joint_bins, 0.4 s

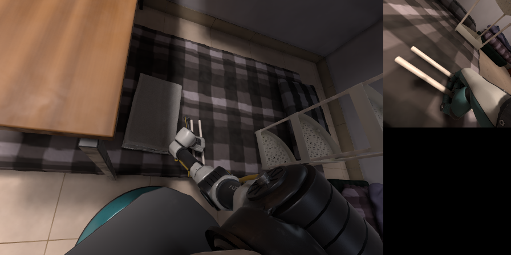R joints 23 15 47 -17 -63 135, 268 -473 115, 0 0 -100, -58 -82 0, 6, tips 17 31 106, 18 62 107, 6 44 75, -10 40 66, -21 39 59. Torso joints 12. Base. Head -43 47. Camera 279 -57 1013, 7 -47 -88, -59 -73 34

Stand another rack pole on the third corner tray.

128 128 128 128 128 128 1 128 131 127 129 125 127 128 128 128 128 128 128 128 128 128 128 128 128 128 128 128
